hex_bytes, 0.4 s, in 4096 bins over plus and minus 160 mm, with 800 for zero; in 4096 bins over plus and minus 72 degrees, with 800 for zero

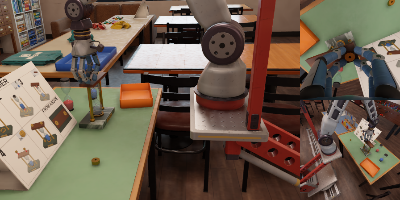R -248 352 1060, 0 100 0, -49 0 -87, 18, tips 19 -17 147, 18 17 146, -18 17 146, -18 -17 146. Base. Camera 1337, -1 39 92, 100 3 0

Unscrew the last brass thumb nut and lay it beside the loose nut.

8008008008057FADB6DAD800800800800800800800800800800800800800800800
